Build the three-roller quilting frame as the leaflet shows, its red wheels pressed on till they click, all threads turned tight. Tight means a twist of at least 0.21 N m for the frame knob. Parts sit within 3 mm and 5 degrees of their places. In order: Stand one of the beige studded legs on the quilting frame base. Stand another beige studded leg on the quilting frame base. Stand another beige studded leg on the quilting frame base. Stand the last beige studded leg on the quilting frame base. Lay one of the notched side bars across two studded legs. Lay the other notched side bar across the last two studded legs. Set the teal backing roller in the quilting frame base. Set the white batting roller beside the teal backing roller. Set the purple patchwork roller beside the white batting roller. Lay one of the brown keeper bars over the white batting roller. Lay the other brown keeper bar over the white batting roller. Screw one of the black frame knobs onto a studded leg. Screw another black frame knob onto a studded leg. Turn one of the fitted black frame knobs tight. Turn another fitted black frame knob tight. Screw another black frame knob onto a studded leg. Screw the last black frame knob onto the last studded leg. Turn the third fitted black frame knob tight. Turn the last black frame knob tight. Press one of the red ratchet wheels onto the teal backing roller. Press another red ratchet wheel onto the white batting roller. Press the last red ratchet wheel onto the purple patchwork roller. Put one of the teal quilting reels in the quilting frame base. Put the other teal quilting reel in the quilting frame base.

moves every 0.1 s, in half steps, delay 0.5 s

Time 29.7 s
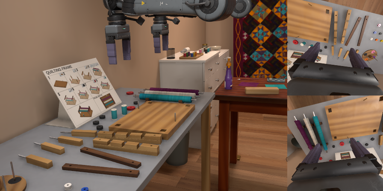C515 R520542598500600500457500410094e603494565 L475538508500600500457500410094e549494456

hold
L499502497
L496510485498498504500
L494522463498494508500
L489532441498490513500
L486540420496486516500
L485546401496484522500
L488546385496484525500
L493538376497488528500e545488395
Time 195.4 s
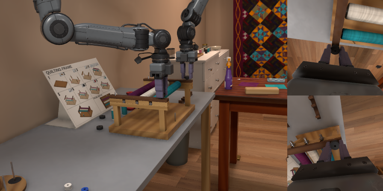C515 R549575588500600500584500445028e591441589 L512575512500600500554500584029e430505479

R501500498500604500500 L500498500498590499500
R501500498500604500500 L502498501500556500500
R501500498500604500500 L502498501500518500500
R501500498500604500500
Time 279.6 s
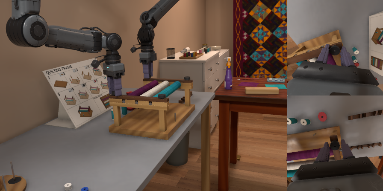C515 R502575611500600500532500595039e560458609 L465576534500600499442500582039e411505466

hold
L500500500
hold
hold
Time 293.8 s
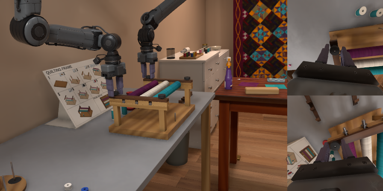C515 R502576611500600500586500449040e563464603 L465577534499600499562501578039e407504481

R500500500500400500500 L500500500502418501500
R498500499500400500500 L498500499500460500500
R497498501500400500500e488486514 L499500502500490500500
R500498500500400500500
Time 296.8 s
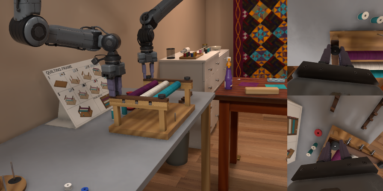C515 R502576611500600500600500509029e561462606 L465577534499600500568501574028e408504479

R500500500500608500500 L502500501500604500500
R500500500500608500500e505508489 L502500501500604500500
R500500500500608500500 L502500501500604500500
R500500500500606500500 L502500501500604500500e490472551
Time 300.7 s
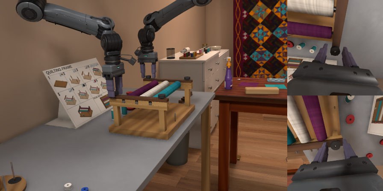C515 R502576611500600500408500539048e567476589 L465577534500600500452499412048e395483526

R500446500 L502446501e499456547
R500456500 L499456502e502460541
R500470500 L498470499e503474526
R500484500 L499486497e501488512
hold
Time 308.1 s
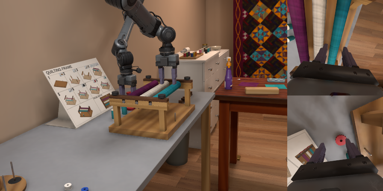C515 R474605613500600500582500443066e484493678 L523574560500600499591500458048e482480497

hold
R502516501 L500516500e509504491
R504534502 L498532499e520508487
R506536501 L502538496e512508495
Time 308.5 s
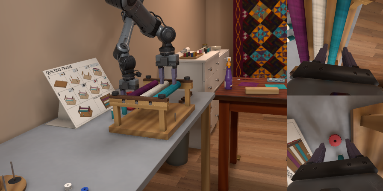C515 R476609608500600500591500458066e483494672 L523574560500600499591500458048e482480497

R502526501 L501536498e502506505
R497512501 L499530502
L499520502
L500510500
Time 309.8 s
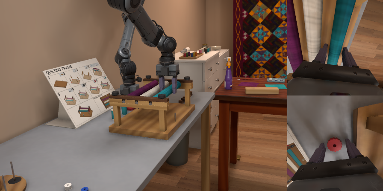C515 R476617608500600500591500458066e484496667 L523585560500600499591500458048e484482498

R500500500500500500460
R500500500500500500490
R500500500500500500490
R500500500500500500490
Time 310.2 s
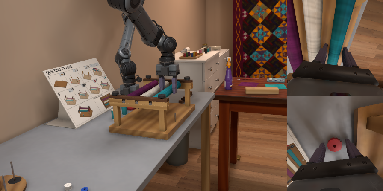C515 R476617609500600500591500458059e484496667 L523585560500600499591500458048e484482498

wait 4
R502476501 L500500500500500500460
R502450501498502499500 L500500500500500500460
R503430504489508495500e489480562 L499500502502500501460
R509420504479516492500e495472582
R510414507474520489500 L502500501500500500465
R513412506470520488500 L502500501
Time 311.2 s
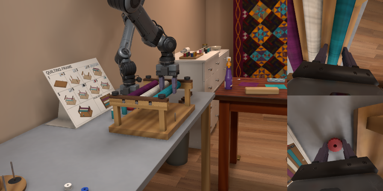C515 R476617609500600500591500458046e484496667 L523585560500600499591500458048e484482498

R511410505470520488500
R513410506472522488500
R513408506472522488500
R514406507470520488500e520448577
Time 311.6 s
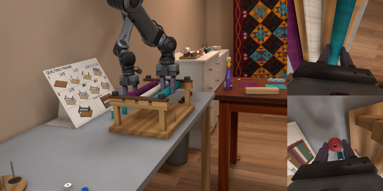C515 R477602609502600492588494452046e483492681 L522585560500600500591500458035e484482498

R516406508470520489500e523442574
R523410507470522489500
R530420506470522488500
R533432505470522488500
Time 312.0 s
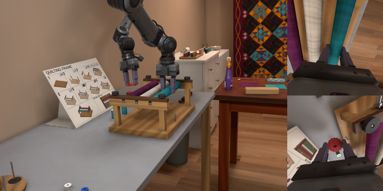C515 R480582611507595470578476442046e487484700 L523585560500600500591500458035e484482498

R540446504470522489500
R545458504471520490500
R552474503471520490500
R555486503470522489500
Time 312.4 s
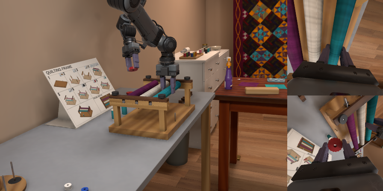C515 R484562612508586449565457437046e494472716 L523585560500600500591500458035e484482498

R559496503470522488500
R562506502472522488500
R566518497471522490500
R567528495471522490500
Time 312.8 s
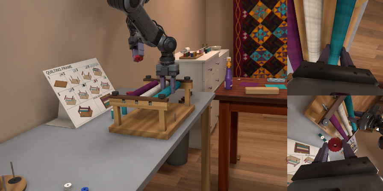C515 R492549613504572431551439439046e503461726 L523585560500600500591500458035e484482498

R567536495472520488500
R568546494472520488500
R569556492474522489500
R572562491474522489500
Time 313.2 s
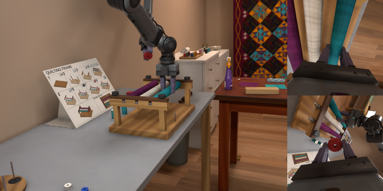C515 R505548614497555417536423447046e512459729 L523585560500600500591500458035e484482498

R564562492474520489500
R558560491474520489500
R555560492472522488500
R555558492474522489500
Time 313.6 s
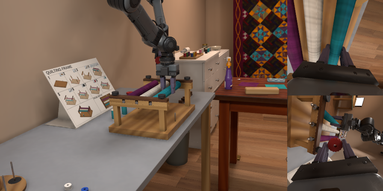C515 R519556612486536408522410462046e523469723 L523585560500600500591500458035e484482498

R546552487476520490500
R535544484478516491500
R520528478487510494500
R503514477496504498500
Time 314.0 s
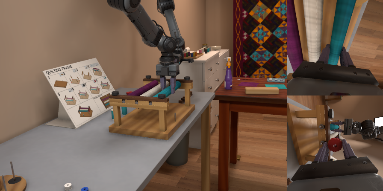C515 R534569610473518405510403479046e539483708 L523585560500600500591500458035e484482498

R492508485
R494502490500500500500
R498500495
hold
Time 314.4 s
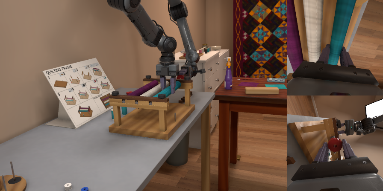C515 R544581607460501409501400498046e553494679 L523585560500600500591500458035e484482498

hold
hold
R498500499
R495498497
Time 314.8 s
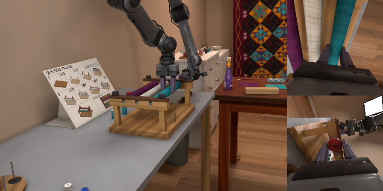C515 R544582603458500409500400500046e553496673 L523585560500600500591500458035e484482498

R494498495
R495500493
R496500491
R496500489
R496500489
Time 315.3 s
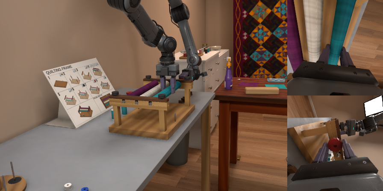C515 R544582603458500409500400500046e553496673 L523585560500600500591500458035e484482498

R496500489
R496500489
R496500489 L503500504
R496500489
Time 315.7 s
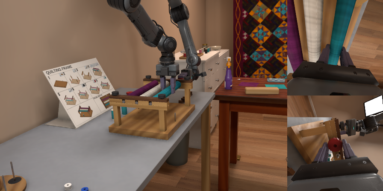C515 R543582601458500409500400500046e553496673 L523585560500600500591500458035e484482498

R496500487 L505500507
R493500483 L506500510
R491500478 L507500513
R489500477 L506500514501500498500
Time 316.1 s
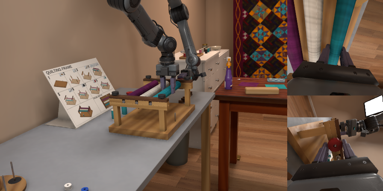C515 R542582599458500409500400500046e552497673 L523585560500600500591500458035e484482498

hold
R491500478 L508500515
hold
hold
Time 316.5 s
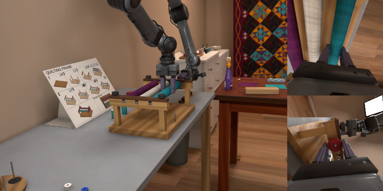C515 R542582599458500409500400500046e552497672 L523585560499600499591500457035e484482498

R494500486 L504500509
R497500492 L503500504
R499500497 L500500500
R500500500 L499500497
R501500503 L500500496
R503500504 L498500495
hold
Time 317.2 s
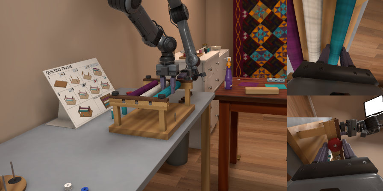C515 R541582599458500409500400500046e552497673 L523585560499600498590500457035e484482498

R504502506
hold
hold
R503500504500500500514 L501500498500500500513
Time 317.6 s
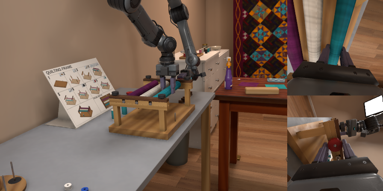C515 R541582599458500409500400500046e552497673 L522585560500600499590500457035e484482498

R500500500 L500500500
L502500501
hold
L500500500
hold
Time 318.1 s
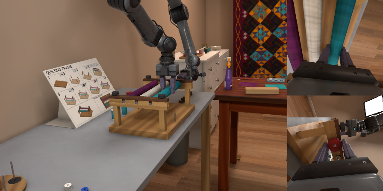C515 R541582599458500409500400500046e552497673 L522585560500600499590500457035e484482498

hold
hold
hold
hold
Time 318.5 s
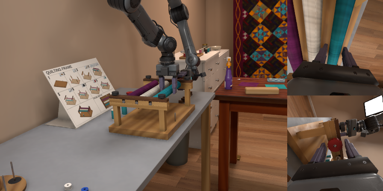C515 R541582599458500409500400500060e552497673 L523585560500600499590500457048e484482498

R510500521500500500506 L500476500
R515502541503500499500 L498450499
R499508555511500496500 L484434492
R476514557517500493500 L464430482500500500500
R449520553523500489500 L438448467
R432520547529500487500 L423474457
R422518544533500487500 L427506459
R418518548534500486500 L442530469
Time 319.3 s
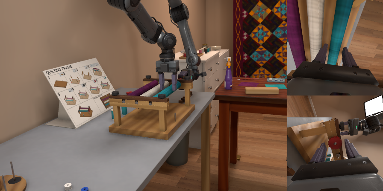C515 R543582603458501409500400499060e553496675 L523579560500600500590500457048e484481496

R417516550532500485500 L461532479
R412512550531502487500 L476522486
R415510549529502487500 L487512494
R418510548529500487500e446472545
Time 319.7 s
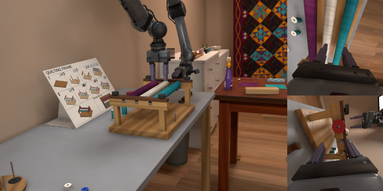C515 R534586615459520411492402482066e550490691 L510568553500600500590500457048e481471486

R417510546531500487500 L500500500
R419512547534500486500
R420514548532500485500
R418516548531500487500
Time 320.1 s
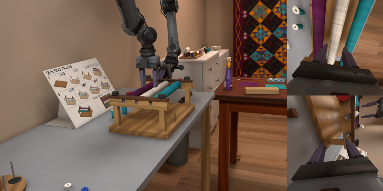C515 R515590626462546420481411459066e541483707 L501574548500600500590500457048e480467483

R415520549531500487500
R418522548532500485500
R417524550534500486500
R415524549534500486500
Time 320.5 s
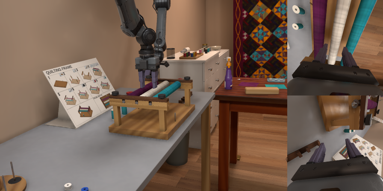C515 R497592637468567433471426439066e530477716 L500574548500600500590500457048e480467483

R418526548532500485500
R418528548532500485500e435522465
R420528548532500485500e430524456
R421526546531500487500
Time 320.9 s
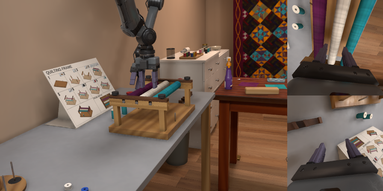C515 R479596648477584451464446424066e520476718 L501574548500600500590500457048e480467483

R433524540529500487500
R445520535523500489500
R461514525517500493500
R474508516512500495500
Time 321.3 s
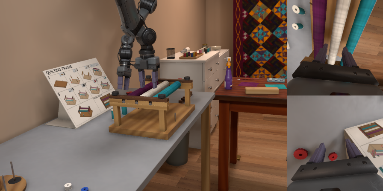C515 R461602660488596474459471413066e507480713 L501574548500600500590500457048e480467483

R489504508
R497502501503500499500
hold
hold
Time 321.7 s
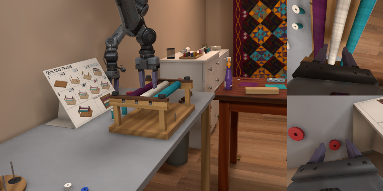C515 R446608670497600494457494410066e493485702 L500574548500600500590500457048e480467483

R498516499 L500514500
R501534498 L499530502
R502536496 L500538500
R500528500 L500538500
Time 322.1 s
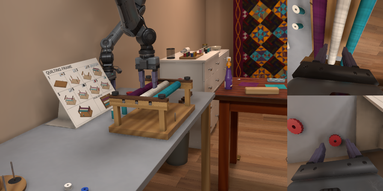C515 R442609672500600500457500410066e489486698 L500574548500600500590500457048e480467483

R500516500 L500530500
L500520500
L500510500
hold
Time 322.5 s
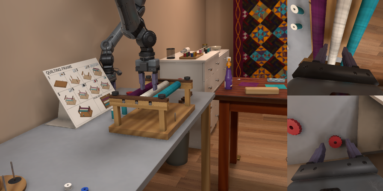C515 R442613672500600500457500410066e488487695 L500577548500600500590500457048e481469484

hold
hold
R499500502500500500460
R499500502500500500460
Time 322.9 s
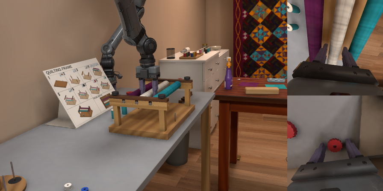C515 R442617671500600500457500410066e487489691 L500584548500600500590500457048e481471486

R500500500500500500460
R501500498500500500460
R500500500500500500460
R500500500500500500490
R500500500500500500490
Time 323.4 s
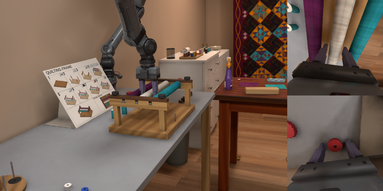C515 R442617672500600500457500410066e487489691 L500585548500600500590500457048e481471486

R500500500500500500490
hold
hold
hold
hold
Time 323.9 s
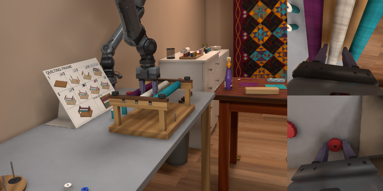C515 R442617672500600500457500410046e487489691 L500584548500600500590500457048e481471486

R506478496 L500500500500500500460
R513456491496500503500 L500500500500500500460
R534458481485500508500 L502502501500500500460
R555470465472500511500e555474570
R570478454466500514500 L503500499
R573480452463498515500 L500498500500500500464
R576482451463498515500
R573482452463500515500
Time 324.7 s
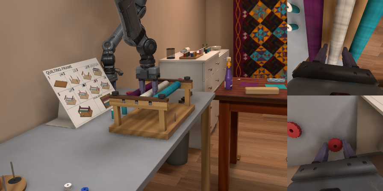C515 R444610670498600498457497410046e490487697 L500584548500600500590500457048e481471486

R573480452465500516500
R575480452465500516500
R575480452465500516500
R574480454465500516500
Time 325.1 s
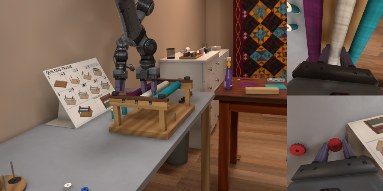C515 R460605660488596474460471413046e504482710 L500585548500600500590500457035e481471486

R575478452465500516500
R575478452465500516500e544508488
R576478455466500514500e540512482
R573476456466500514500e543516477
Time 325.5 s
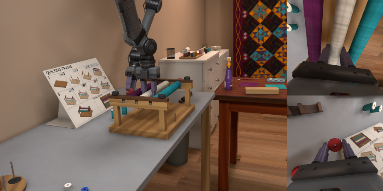C515 R476601649477583450465445425046e517479715 L500585548500600499590500457035e481471486

R576476455466500514500e545522469 L500500500
R578476456465500516500e544526461
R575476457465500516500
R575476457466500514500
